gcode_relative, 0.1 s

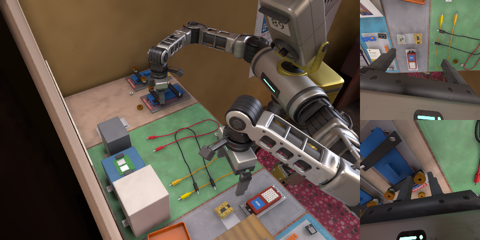R 453 -237 60, 0 0 -100, 8 100 0, 36. L 380 279 217, 0 0 -100, 0 -100 0, 110. Base. Camera 607 608 794, -19 -67 -71, -96 28 -1

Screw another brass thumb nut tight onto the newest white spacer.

T1 G91 G1 X0.0 Y0.0 Z0.0 A0.0 B0.0 C11.9 S36.3
